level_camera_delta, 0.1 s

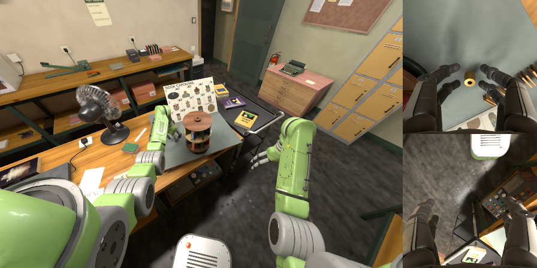R 319 575 305, 0 100 0, -98 0 17, 126, tips 18 -74 147, 18 74 147, -18 74 147, -18 -74 147. L -191 715 607, 7 99 14, -88 0 47, 36, tips 18 26 146, 18 -26 147, -18 -26 146, -18 26 146. Base. Head 10 48. Camera 792, 0 75 67, 100 0 0

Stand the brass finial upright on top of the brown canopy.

R500500500500500500500 L500508500500500500501t500500500i500500500m500500500r500499500 B500500500
